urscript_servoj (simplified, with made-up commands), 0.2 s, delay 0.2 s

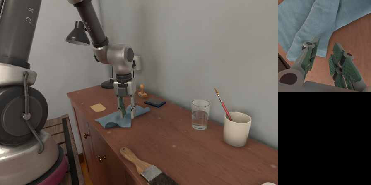R joints -39 23 132 -1 25 -15, 615 116 856, 1 0 -100, 81 -58 0, 32. Camera 385 -529 1208, 38 85 -36, 90 -44 -8
servoj([-0.6795, 0.3951, 2.3066, -0.0097, 0.4342, -0.2581])
rq_move(181)

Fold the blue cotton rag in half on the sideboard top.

servoj([-0.6617, 0.4089, 2.3736, -0.0171, 0.3589, -0.4194])
